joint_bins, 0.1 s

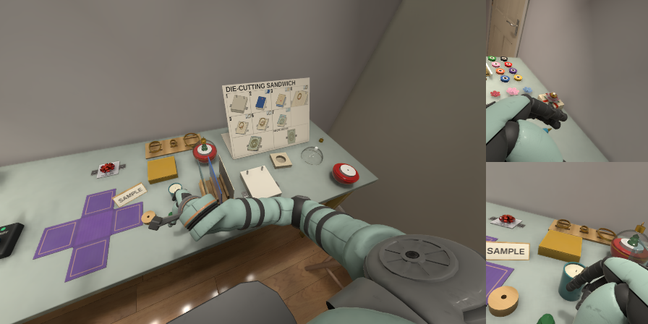R joints 46 23 -54 125 43 -113 138, 430 34 67, 14 51 -85, 97 -25 0, 46, tips 13 -1 104, 13 79 106, 5 37 62. L joints 27 103 44 140 -133 118 -69, 374 288 452, 76 -47 -44, -43 -88 20, 81, tips 13 10 103, 18 -89 104, 3 -89 105. Torso joints 206. Base. Head -24 38. Camera 159 -34 527, 60 -33 -73, -41 -91 7

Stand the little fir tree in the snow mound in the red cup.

128 128 127 126 127 130 128 146 128 129 128 128 127 128 128 128 128 128 128 128 128 128 128 128 255 128 128 128 128 128 128 128 128 128 128 128 128 128 128 128
